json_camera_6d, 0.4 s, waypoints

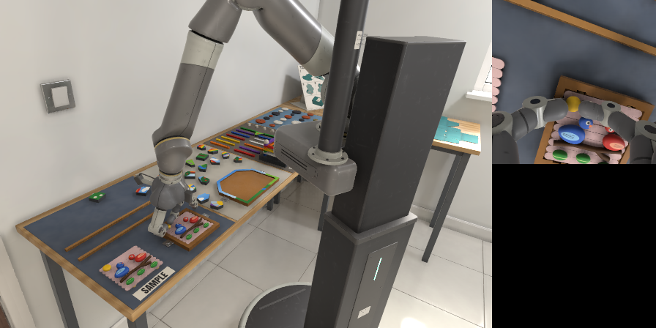R -230 181 928, -17 83 53, 32 -47 83, 11, tips 0 -19 158, 30 115 164, 0 15 160, -30 116 164. Base. Camera 1414, 4 -89 -45
{"arm": {"position": [-0.230, 0.181, 0.928], "rotation": [-0.933, -0.313, 0.180, 0.316, -0.466, 0.827], "gripper": 0.011, "thumb": [0.000, -0.019, 0.158], "index": [0.030, 0.115, 0.164], "middle": [0.000, 0.015, 0.160], "ring": [-0.030, 0.116, 0.164]}, "base": [0.000, 0.000, 0.000]}

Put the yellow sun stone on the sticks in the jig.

{"arm": {"position": [-0.230, 0.183, 0.928], "rotation": [-0.932, -0.313, 0.180, 0.316, -0.466, 0.826], "gripper": 0.016, "thumb": [0.000, -0.022, 0.158], "index": [0.030, 0.115, 0.165], "middle": [0.000, 0.017, 0.160], "ring": [-0.030, 0.116, 0.164]}, "base": [0.000, 0.000, 0.000]}
